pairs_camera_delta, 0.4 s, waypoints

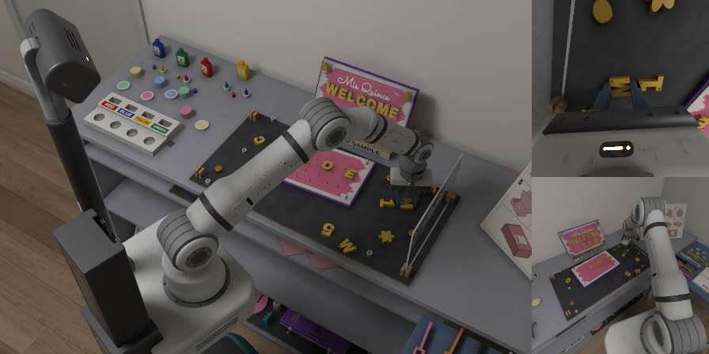R 405 71 1877, 5 67 74, -99 -4 10, 33. Base. Camera 1487, -5 -67 -74

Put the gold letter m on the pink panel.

position x=-38 y=-43 z=-12 rotation rx=-0.4 ry=-7.7 rz=-8.7 grip=-9 | base forward=+0 left=+0 turn_left=+0.0
